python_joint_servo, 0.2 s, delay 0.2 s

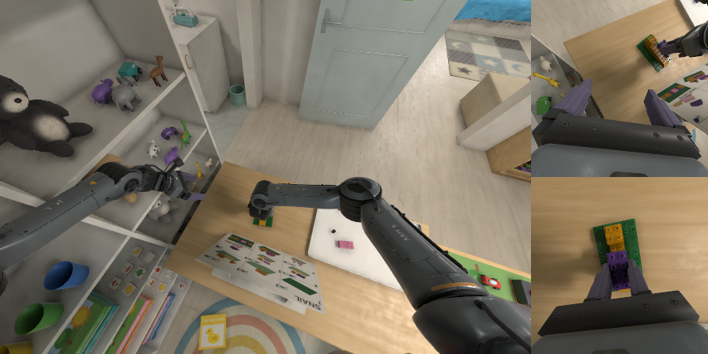R joints 63 15 -99 75 -64 -41 -9, 504 -84 74, 31 -14 -94, -41 -91 0, 31. L joints 89 37 -117 75 -33 25 -115, 612 173 234, 13 -54 -83, -96 -29 4, 94. Torso joints 634. Base. Camera 224 -17 890, 48 -13 -87, -26 -97 0
right.servo_j([1.092, 0.254, -1.733, 1.314, -1.118, -0.719, -0.153])
right.gripper.move(0.031)
left.servo_j([1.560, 0.651, -2.048, 1.310, -0.580, 0.439, -2.001])
left.gripper.move(0.094)
torso.move(0.634)
base.move(0.000, 0.000, 0.000)

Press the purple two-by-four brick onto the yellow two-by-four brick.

right.servo_j([1.087, 0.248, -1.738, 1.298, -1.102, -0.717, -0.166])
right.gripper.move(0.000)
left.servo_j([1.560, 0.652, -2.048, 1.311, -0.581, 0.439, -2.001])
